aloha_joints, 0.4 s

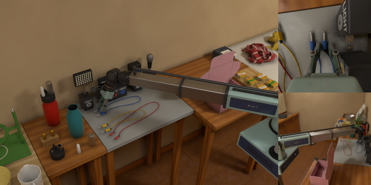R joints -37 88 211 267 19 -72 -52, 802 661 19, 3 41 -91, 100 -7 0, 23. Torso joints 654. Base. Camera -532 1231 1248, 67 -42 -61, -53 -85 0
[-0.651, 1.532, 0.211, 0.267, 0.327, -1.261, -0.904, 0.24, 0.654, 0.000, 0.000, 0.000]

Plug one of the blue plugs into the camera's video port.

[-0.651, 1.532, 0.211, 0.267, 0.327, -1.261, -0.904, 0.00, 0.654, 0.000, 0.000, 0.000]
